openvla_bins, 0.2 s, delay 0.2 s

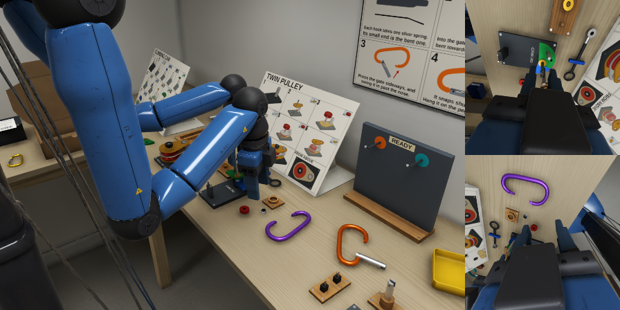R 64 78 879, 12 83 55, -44 54 -72, 51. L 13 12 1080, 5 87 50, 83 -31 46, 27. Base. Camera 652, -4 -87 -49

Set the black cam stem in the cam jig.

128 128 128 128 128 128 139 140 121 152 128 128 128 64 128 128 128
